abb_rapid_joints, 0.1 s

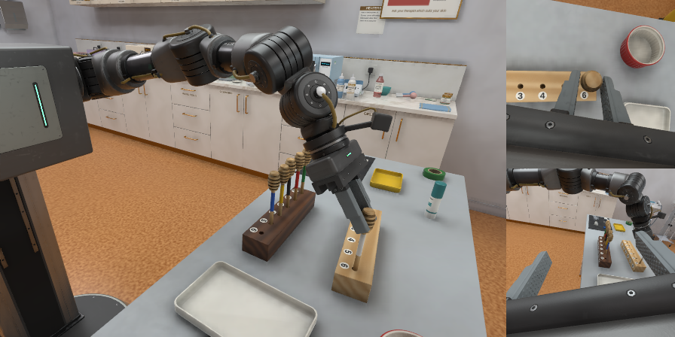R joints 71 47 -31 101 -59 39 -126, 524 -172 1198, 1 99 -12, 92 4 40, 110. L joints 104 5 -115 35 -55 11 -58, 834 186 1003, 58 -6 -81, -10 -99 0, 28. Torso joints 654. Camera 876 -243 1265, -46 79 -42, 86 51 3
T_ROB_R: MoveAbsJ [71.1,47.4,-31.1,100.9,-58.8,39.3,-125.5], vmax, fine, tool0;
T_ROB_R: g_MoveTo 110.0;
T_ROB_L: MoveAbsJ [104.3,5.5,-115.2,35.0,-54.8,10.9,-57.6], vmax, fine, tool0;
T_ROB_L: g_MoveTo 27.8;
Set_torso [653.6];

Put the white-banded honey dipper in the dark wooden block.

T_ROB_R: MoveAbsJ [71.1,47.4,-31.1,101.0,-58.8,39.2,-125.4], vmax, fine, tool0;
T_ROB_L: MoveAbsJ [103.8,3.9,-116.4,31.4,-54.4,12.7,-58.5], vmax, fine, tool0;
